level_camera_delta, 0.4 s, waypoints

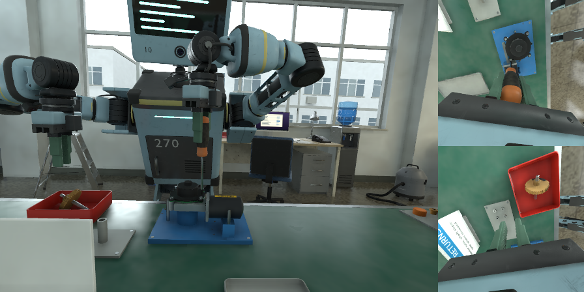R -388 133 542, 0 100 0, -3 0 100, 19. L -41 62 555, 0 100 1, 40 -1 91, 29. Base. Camera 318, 1 15 99, 100 -4 0

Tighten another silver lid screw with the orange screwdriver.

R500499500500500500500 L498500499500500500471 B500500500
